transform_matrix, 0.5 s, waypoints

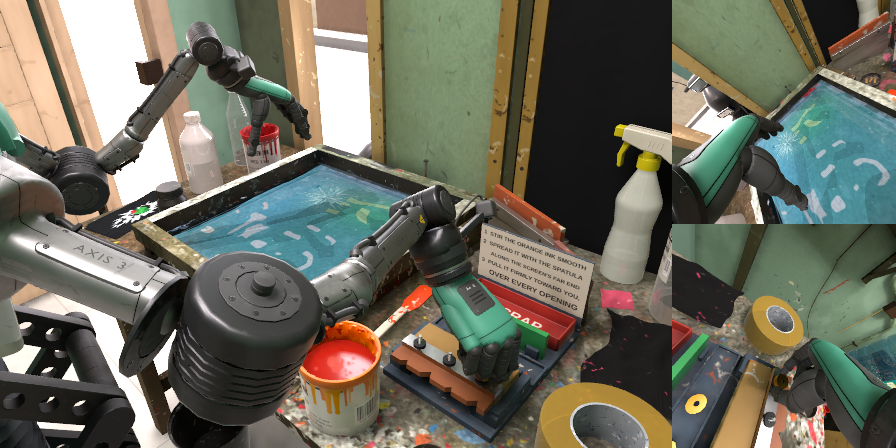R 529 -401 78, -1 1 -100, 1 -100 -1, 9, tips 15 30 124, 15 64 125, 6 44 70, -10 40 61, -21 40 55. L 556 125 234, 0 0 -100, -100 0 0, 96, tips 15 12 123, 21 -106 124, 4 -106 125, -13 -107 122, -28 -104 102. Base. Camera 118 -705 597, 48 72 -51, 81 -58 -7
right matrix: 1.000 0.011 -0.007 0.529 0.011 -1.000 0.013 -0.401 -0.007 -0.013 -1.000 0.078; gripper: 0.009; thumb: 0.015 0.030 0.124; index: 0.015 0.064 0.125; middle: 0.006 0.044 0.070; ring: -0.010 0.040 0.061; little: -0.021 0.040 0.055
left matrix: 0.000 -1.000 -0.003 0.556 -1.000 0.000 0.000 0.125 0.000 0.003 -1.000 0.234; gripper: 0.096; thumb: 0.015 0.012 0.123; index: 0.021 -0.106 0.124; middle: 0.004 -0.106 0.125; ring: -0.013 -0.107 0.122; little: -0.028 -0.104 0.102
base: 0.000 0.000 0.000

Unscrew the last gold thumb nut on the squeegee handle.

right matrix: 0.433 0.901 -0.009 0.528 0.901 -0.433 0.010 -0.401 0.005 -0.012 -1.000 0.078; gripper: 0.000; thumb: 0.016 0.046 0.119; index: 0.017 0.050 0.120; middle: 0.006 0.044 0.064; ring: -0.010 0.042 0.057; little: -0.021 0.041 0.052
left matrix: 0.001 -1.000 -0.002 0.556 -1.000 -0.001 0.001 0.125 -0.001 0.002 -1.000 0.234
